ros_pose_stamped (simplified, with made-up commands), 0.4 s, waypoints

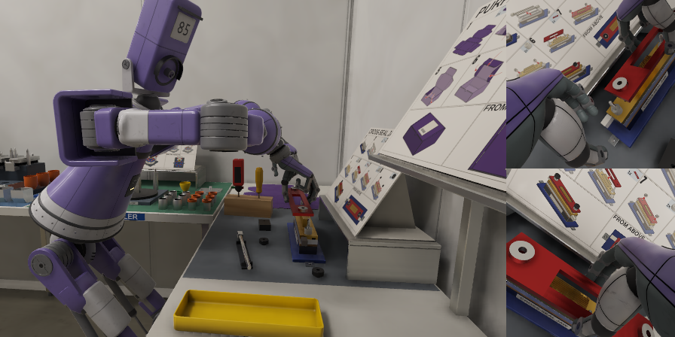R 552 16 148, 0 2 -100, 100 5 0, 51, tips 15 13 124, 24 79 125, 7 79 126, -10 42 57. L 512 201 192, 0 0 -100, -91 42 0, 42, tips 15 -18 124, 24 -75 125, 7 -75 125, -10 -40 66. Base. Camera 469 -887 382, -6 99 -16, 100 7 2
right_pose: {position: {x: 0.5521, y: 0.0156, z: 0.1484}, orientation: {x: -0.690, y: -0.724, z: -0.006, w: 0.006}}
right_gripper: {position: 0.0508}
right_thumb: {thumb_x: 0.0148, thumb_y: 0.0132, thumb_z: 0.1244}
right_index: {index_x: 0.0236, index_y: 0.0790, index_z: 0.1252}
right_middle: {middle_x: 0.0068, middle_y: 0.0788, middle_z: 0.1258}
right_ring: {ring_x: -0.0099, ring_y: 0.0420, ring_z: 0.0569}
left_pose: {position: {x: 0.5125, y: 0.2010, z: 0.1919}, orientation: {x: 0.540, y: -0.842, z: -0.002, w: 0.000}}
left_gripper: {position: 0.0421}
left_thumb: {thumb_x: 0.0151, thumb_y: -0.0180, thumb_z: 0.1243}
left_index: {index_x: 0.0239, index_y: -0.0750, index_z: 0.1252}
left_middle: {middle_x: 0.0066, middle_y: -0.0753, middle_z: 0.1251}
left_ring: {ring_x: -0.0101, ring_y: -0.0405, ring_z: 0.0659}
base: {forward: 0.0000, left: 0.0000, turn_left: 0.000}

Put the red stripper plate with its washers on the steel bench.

right_pose: {position: {x: 0.5014, y: -0.0448, z: 0.1306}, orientation: {x: -0.649, y: -0.760, z: -0.015, w: 0.019}}
right_gripper: {position: 0.0363}
right_thumb: {thumb_x: 0.0161, thumb_y: 0.0333, thumb_z: 0.1207}
right_index: {index_x: 0.0227, index_y: 0.0690, index_z: 0.1235}
right_middle: {middle_x: 0.0065, middle_y: 0.0675, middle_z: 0.1233}
right_ring: {ring_x: -0.0099, ring_y: 0.0421, ring_z: 0.0567}
left_pose: {position: {x: 0.5121, y: 0.2003, z: 0.1922}, orientation: {x: 0.540, y: -0.842, z: -0.003, w: 0.000}}
left_gripper: {position: 0.0413}
left_thumb: {thumb_x: 0.0152, thumb_y: -0.0178, thumb_z: 0.1243}
left_middle: {middle_x: 0.0066, middle_y: -0.0753, middle_z: 0.1250}
left_ring: {ring_x: -0.0101, ring_y: -0.0405, ring_z: 0.0660}
base: {forward: -0.0004, left: -0.0001, turn_left: 0.000}
